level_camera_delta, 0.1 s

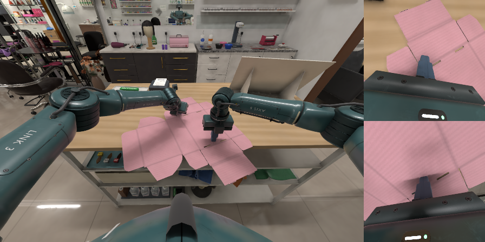R 142 440 385, 1 100 0, 100 -1 0, 0. L -11 437 577, 19 79 58, 95 1 -32, 0. Base. Head 0 41. Camera 1296, 0 66 75, 100 0 0

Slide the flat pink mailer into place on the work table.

R495476516505498501500 L497475487494498500500 B500500500 E499500
